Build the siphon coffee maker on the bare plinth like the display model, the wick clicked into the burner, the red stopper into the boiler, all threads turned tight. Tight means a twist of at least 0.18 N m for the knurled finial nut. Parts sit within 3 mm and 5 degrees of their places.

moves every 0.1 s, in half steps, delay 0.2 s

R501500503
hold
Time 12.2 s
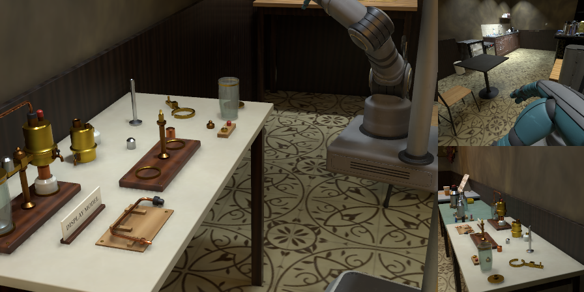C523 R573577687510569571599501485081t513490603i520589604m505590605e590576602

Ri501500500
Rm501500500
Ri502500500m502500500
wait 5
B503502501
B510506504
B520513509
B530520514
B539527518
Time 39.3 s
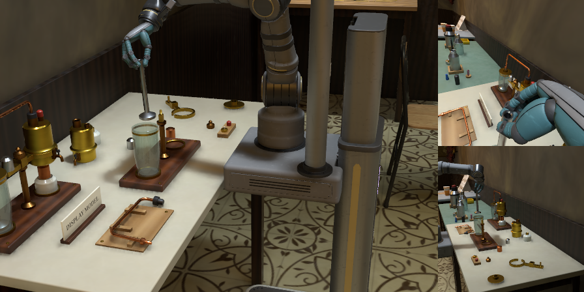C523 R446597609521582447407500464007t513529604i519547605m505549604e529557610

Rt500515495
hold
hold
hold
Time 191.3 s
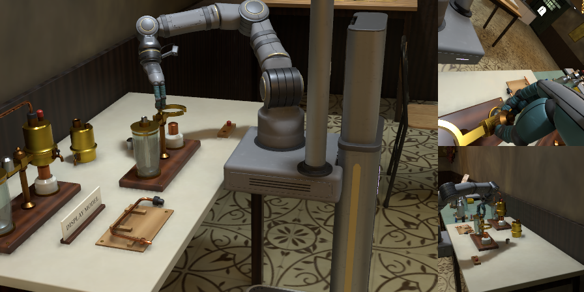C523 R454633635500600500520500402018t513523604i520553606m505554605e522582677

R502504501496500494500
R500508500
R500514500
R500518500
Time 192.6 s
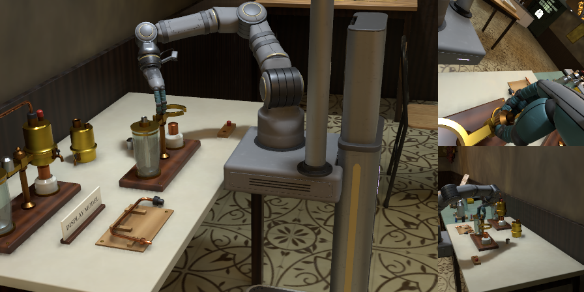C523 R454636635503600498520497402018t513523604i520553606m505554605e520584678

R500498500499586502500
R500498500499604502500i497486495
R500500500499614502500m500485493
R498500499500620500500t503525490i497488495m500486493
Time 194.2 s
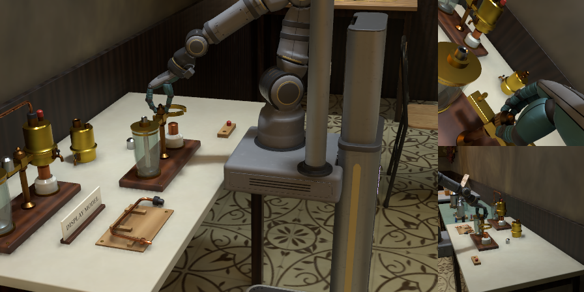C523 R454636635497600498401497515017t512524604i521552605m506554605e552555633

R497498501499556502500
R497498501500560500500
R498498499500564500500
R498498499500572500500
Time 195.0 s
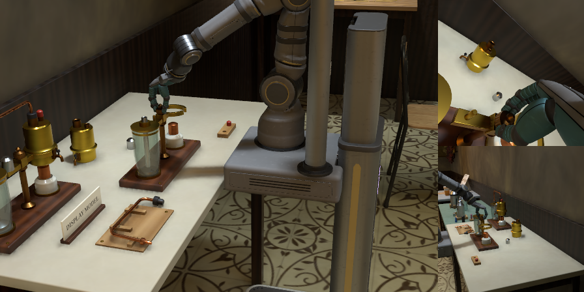C523 R454636635496600501438497578017t512524604i520552605m507554605e544554620

R497498501499616502500
R497498501500620500500
R498498499500622500500t505526490i498488496
R498498499500624500500
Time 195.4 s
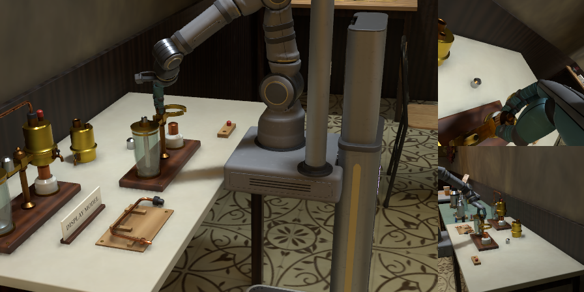C523 R454637636497600502494497600017t512524604i520552605m507554605e528555625

R500500500500624500500
R498500499501620498500t506524491
R498500499501612498500i498488496m497486494
R498498499501594498500t505523492i498489496
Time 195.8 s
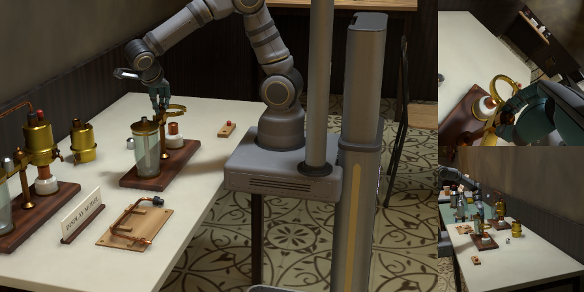C523 R454637636499600504558498582017t512524604i520552605m507554605e511560630

R497498501500574500500m498487494
R500498500500548500500t504522492
hold
Rt503522492
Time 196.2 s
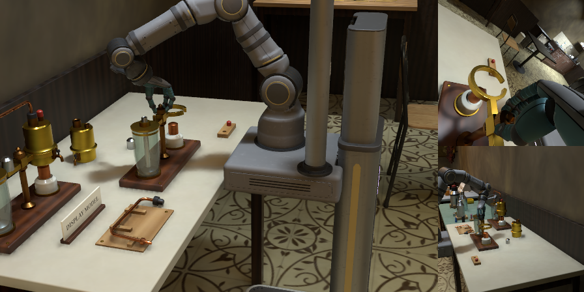C523 R454637636501600505586497551017t514524604i520553606m505554606e505564632

Ri498488495
Rt502523491i498487495m500487494
hold
R499500502t501512496i499493498m500493497
Rt500500501i500500501m499500500
Rt500499500i500501500m499501500
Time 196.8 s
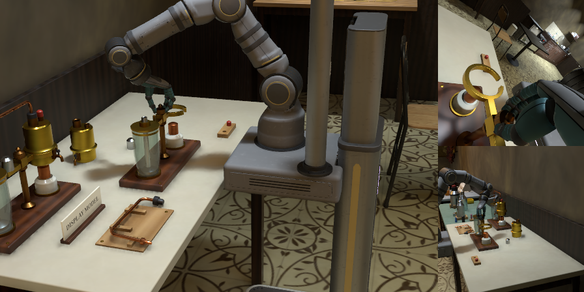C523 R454636635501600504590497544020t514522605i520555606m505555606e503564632

Rt500499500i500501500m500501500
R499500502t500499499i500502499m500502499
Rt500498500i500503500m500502500
Rt500492500i500509500m500509500
Rt499492500i500509500m500509500
Rm500507500
Ri500502500m500502500
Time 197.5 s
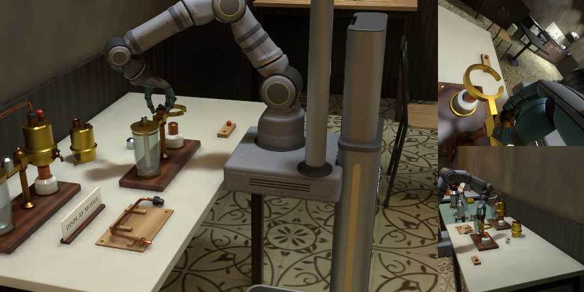C523 R454637635501600504590497544033t514516605i520562606m505563606e503564632

Rt499499500
Rt499500500
R500498500498490499500
R500498500498476499500
R500498500500452500500
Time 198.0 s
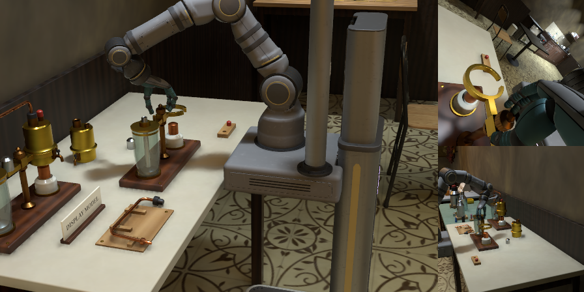C523 R454637635501600504589497545038t513514604i520565606m505565606e503564632

R502500501500426500500
R502500501500404500500
R501498503500390500500
R501498503500382500500
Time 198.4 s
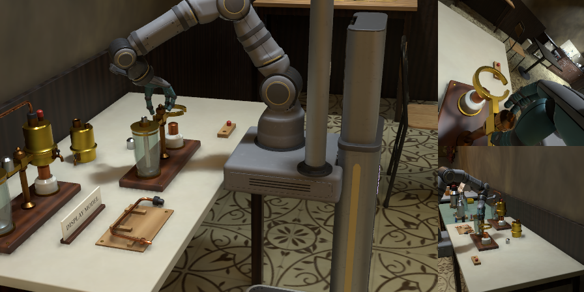C523 R454637635500600504569497572038t513514604i520564606m505565606e508561630

R501498503500380500500
R502498501500378500500
R502498501500380500500
R502498501500382500500
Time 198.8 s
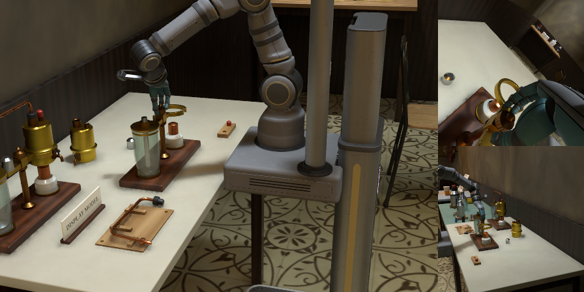C523 R454637636498600503520497598038t513514604i520564606m505565606e518557627

R501498503500386500500
R501500503500392500500
R499500502500402500500
R499500502500412500500
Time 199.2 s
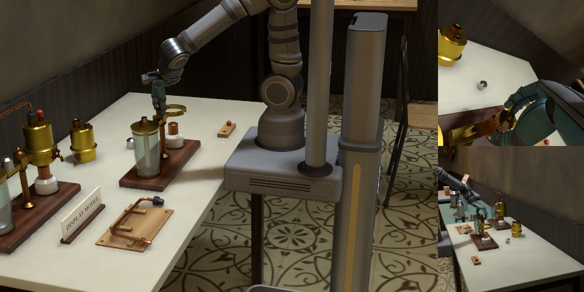C523 R454636635496600501457497590038t513514604i520564606m505565606e536554622

R497498501500422500500
R499498502500430500500
R499498502500438500500
R498500504500442500500
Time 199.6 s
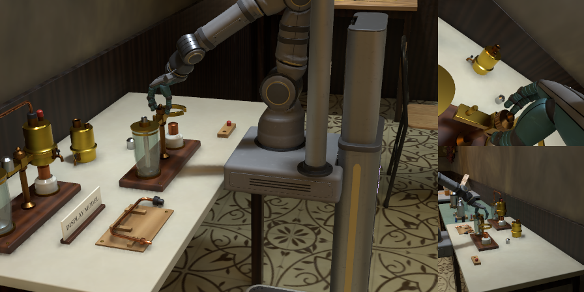C523 R454636635496600499417497556038t513514604i520564606m505565606e549555621

R498500504500446500500
R498500504500446500500
R499500502500448500500
R499500502500446500500
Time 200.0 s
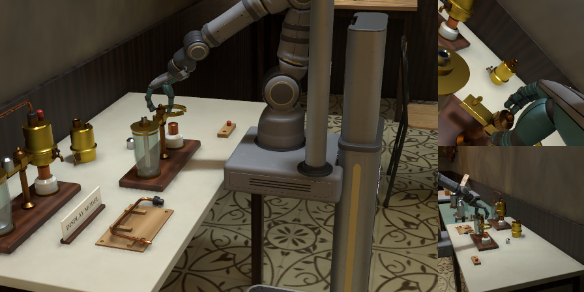C523 R454636636496600498405497532038t513514604i520564606m505565606e551555625

R499500502500446500500
R498500504500442500500
R498500504500438500500e496518585
R498500504500430500500
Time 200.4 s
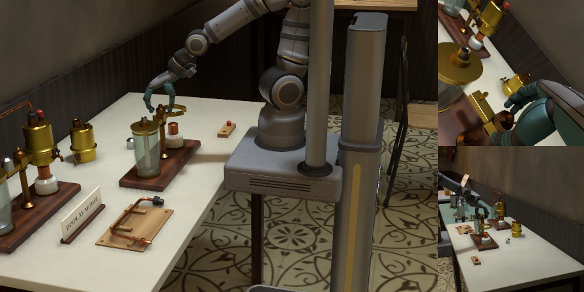C523 R454636635497600497400497499038t513514604i520564606m505565606e552556636

R498500504500418500500
R499500502501406498500e470546619
R499502502501392498500
R499502502501384498500
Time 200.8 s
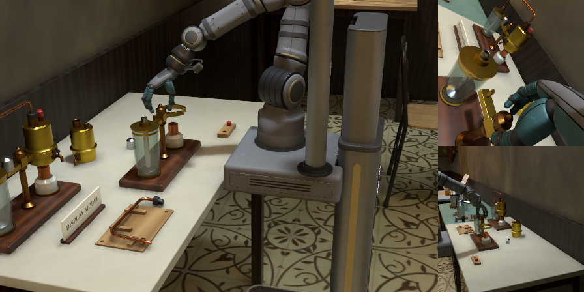C523 R454636636498600496409497459038t513514604i520564606m505565606e550560652

R498504504500380500500
R499504502500378500500
R497502501500378500500
R497502501501378498500
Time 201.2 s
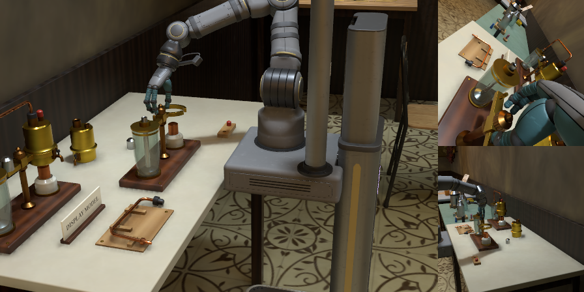C523 R454636636501600496452497412038t513514604i520564606m505565606e539571670

R497500501501378498500
R500500500501378498500
R500500500501378498500
R501500498501382498500
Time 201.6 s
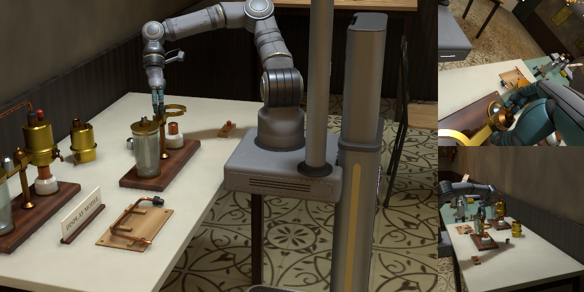C523 R454636636503600497509497400038t513514604i520564606m505565606e526580676

R499498497501386498500
R501498498500398500500
R500498500500416500500
R500498500500442500500
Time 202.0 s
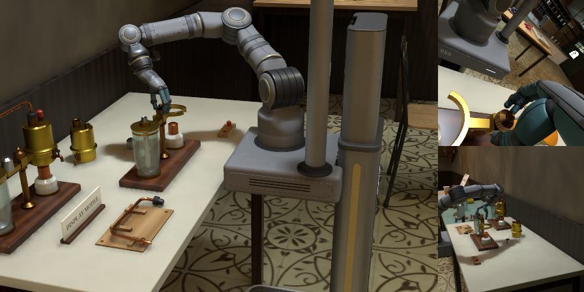C523 R454636636504600500572497431038t513514604i520564606m505565606e506588673

R500498500501466498500
hold
hold
R500500500500500500500
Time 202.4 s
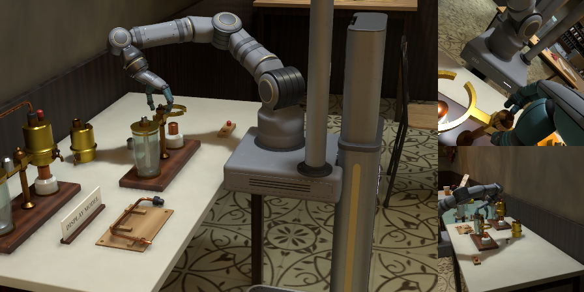C523 R454636636504600501588497452038t513514604i520564606m505565606e501590670

hold
Rt500503500i500496499m500497499
Rt500508500i500490499m500491499
Rt500512500i500488500m500488500
Rt500506500i500495500m501495500
Rt500506499i499498499m500498499
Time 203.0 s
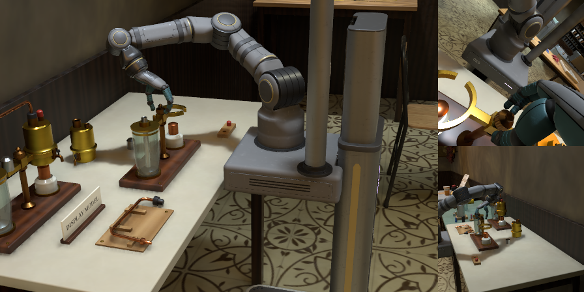C523 R454636636504600501588497452032t513516604i520561605m505562605e501590670

Rt501513496i499494498m500495497
Rt502523491i498489496m499490495
Rt502522491i498488496m500489495
R500498500500502500500t502523491i498486496m500486495
R500498500500518500500
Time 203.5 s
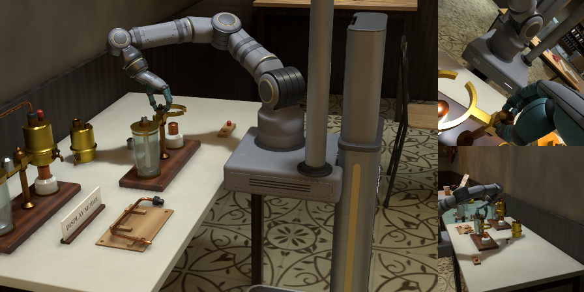C523 R454636636504600501588497452017t513526603i520555605m505556604e501590670

R502498501500536500500
R501498503500566500500e544480520
R501498503500588500500
R500500504500608500500
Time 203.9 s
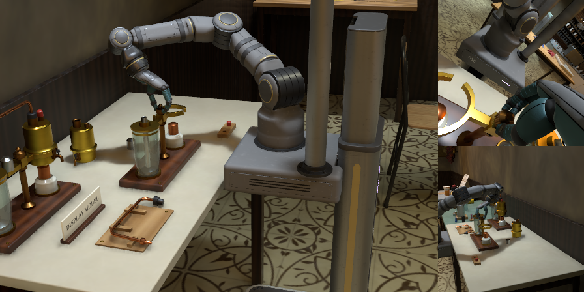C523 R454636636504600500580497440017t513525604i520554605m506555605e504589672

R501500503499618502500
R501500503499624502500
R501500503500626500500
R501500503500626500500t503524490
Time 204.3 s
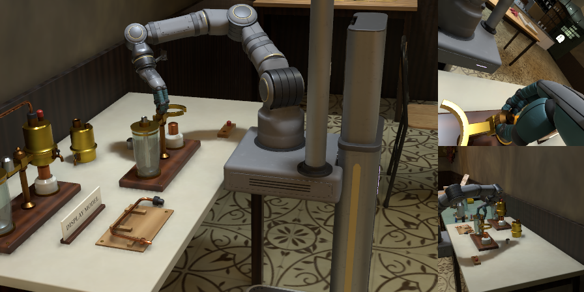C523 R454636636503600498531497405017t512525604i520554605m506556605e518583676

R501500503500626500500
R501500503500626500500
R501498503500626500500
R501498503500626500500
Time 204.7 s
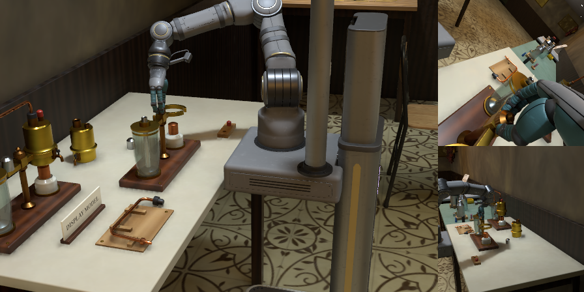C523 R454636636502600496463497407017t513525604i520554605m506556605e536574673

R501498503500624500500
R501500503502616501500
R501500503502606501500
R501500503500592500500
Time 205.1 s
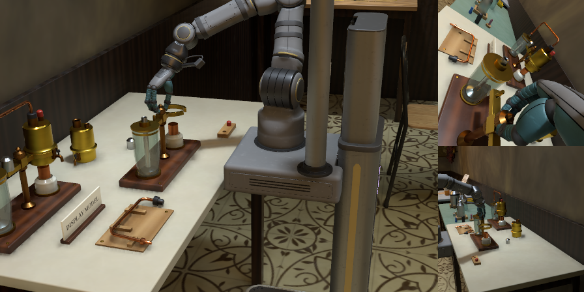C523 R454636636499600496413497451017t513525604i520554605m506556605e549562656

R501500503500580500500
R501502503500570500500
R499500502500564500500
R499500502500558500500
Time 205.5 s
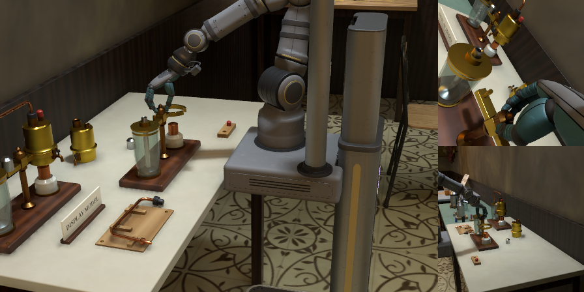C523 R455636636497600497400497492017t513525604i520554605m506556605e552557641

R501500503500556500500
R501500503500556500500
R501500503500556500500
R499500502500558500500
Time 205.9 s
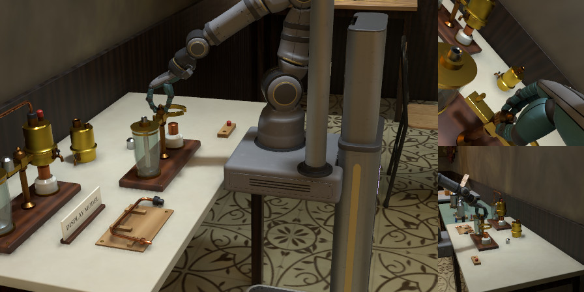C523 R455636635496600498403497524017t513525604i520554605m506556605e552555629

R499500502501562498500
R499500502503568499500
R499498502503574499500
R499498502502582501500
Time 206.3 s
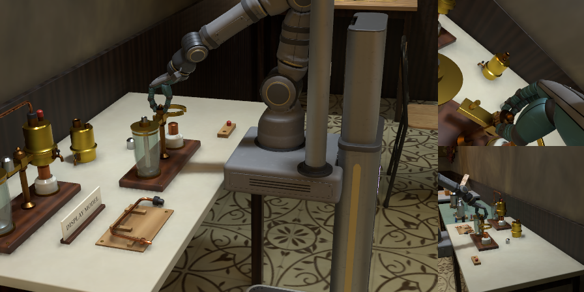C523 R454636635496600499418497557017t513525604i520554605m506556605e549555619

R499498502499592502500
R499500502499602502500
R499500502499610502500
R499498502500618500500
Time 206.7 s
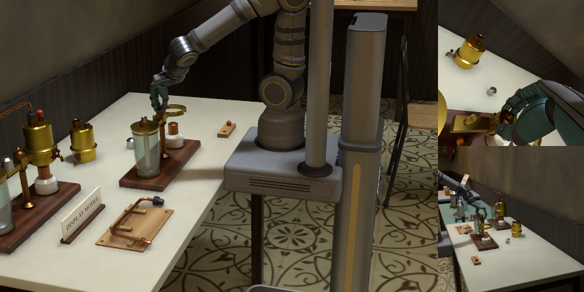C523 R454636635496600501447497585017t513525604i520554605m506556605e543554618

R499498502500622500500
R499498502500626500500
R499500502502624501500
R499500502503622499500
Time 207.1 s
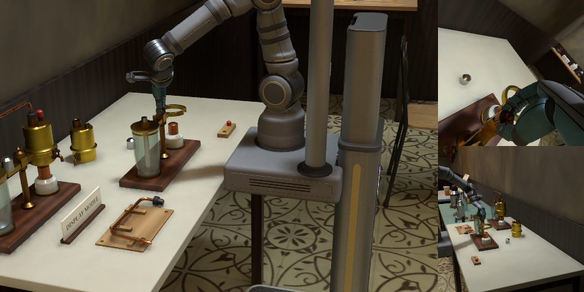C523 R454636635497600502508498600017t513525604i520554605m506556605e526555626

R499500502501614498500
R499500502501598498500
R502498501500576500500
R502498501500548500500
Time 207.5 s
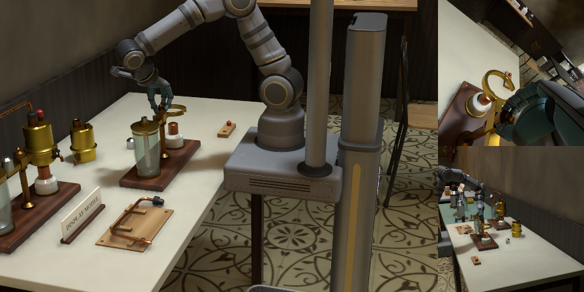C523 R454637635500600504572497569017t513525604i520554605m506555605e507563633

hold
hold
hold
Rt504524490m498487494
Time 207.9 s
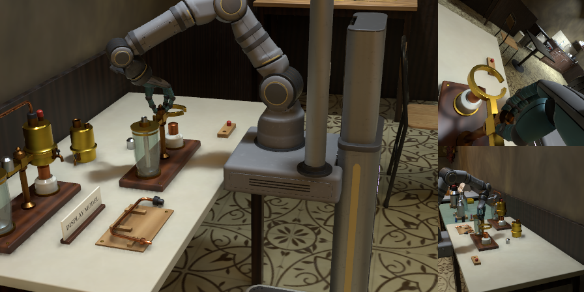C523 R454637635501600504585497552017t513525604i520554605m506555605e504564634

hold
Rt501513496i499494498m499493498
Rt499500500i501500500m501501500
Rt498499500i500501500m501502500
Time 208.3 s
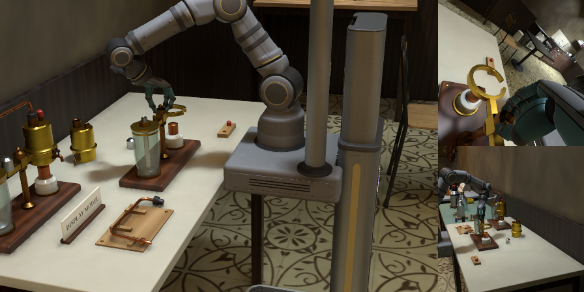C523 R454637635501600504585497552017t515525604i520554605m504555605e504564634

Rt499499500i500501500m501502500
Rt499499500i499502500m501502500
Rt499498500i500503500m501503500
Rt499491500i500509500m500508500
R499500502t499490500m500506500
